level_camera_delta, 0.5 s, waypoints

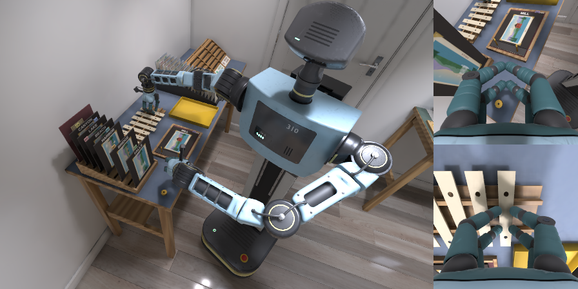R -287 833 996, 0 100 0, 31 0 95, 11, tips 19 -14 130, 19 14 130, -19 12 129, -19 -14 130. L -94 728 546, -26 66 71, 96 23 14, 0, tips 19 6 130, 19 -8 130, -19 -6 130, -19 7 130. Base. Camera 1667, 8 73 67, 99 -11 0

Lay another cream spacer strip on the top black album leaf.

R503478495500500500489t500506498i500490496m500490497r500510497 L500500500t500499499i500504499m500504499r500496499 B500500500
